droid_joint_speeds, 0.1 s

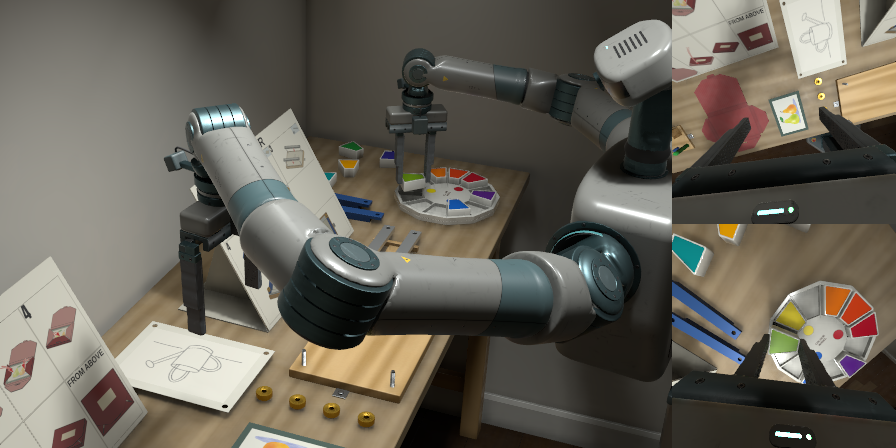R joints 78 58 -71 82 -98 98 74, 646 -488 70, 0 0 -100, -78 -62 0, 53. L joints 138 63 -121 106 113 -97 39, 515 423 278, 0 0 -100, 0 -100 0, 128. Torso joints 618. Base. Camera -204 1402 1052, 43 -77 -47, -87 -49 2

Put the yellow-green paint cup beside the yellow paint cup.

[-0.14, -0.01, -0.03, -0.01, -0.05, -0.16, -0.01, 0.62, 0.00, 0.00, 0.00, 0.00, 0.00, 0.00, 0.00, 0.00, 0.000, 0.000, 0.000, 0.00]
